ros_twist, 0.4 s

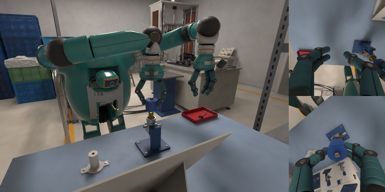R 456 99 206, 0 -1 -100, 51 86 -1, 39, tips 0 -29 145, 12 27 146, -12 28 146. L 529 283 237, -1 0 -100, -1 -100 0, 34, tips 0 26 145, 12 -25 146, -12 -25 147. Base. Camera 940 -181 424, -84 43 -33, 46 89 -1

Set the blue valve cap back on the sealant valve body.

right_twist: {linear: {x: 0.000, y: 0.000, z: -0.031}, angular: {x: 0.00, y: 0.00, z: 0.00}}
right_gripper: {position: 0.024}
right_thumb: {thumb_x: 0.000, thumb_y: 0.000, thumb_z: 0.000}
right_index: {index_x: 0.000, index_y: 0.000, index_z: 0.000}
right_middle: {middle_x: 0.000, middle_y: 0.000, middle_z: 0.000}
left_twist: {linear: {x: 0.000, y: 0.000, z: 0.000}, angular: {x: 0.00, y: 0.00, z: 0.00}}
left_gripper: {position: 0.034}
left_thumb: {thumb_x: 0.000, thumb_y: 0.000, thumb_z: 0.000}
left_index: {index_x: 0.000, index_y: 0.000, index_z: 0.000}
left_middle: {middle_x: 0.000, middle_y: 0.000, middle_z: 0.000}
cmd_vel: {linear: {x: 0.000, y: 0.000}, angular: {z: 0.000}}
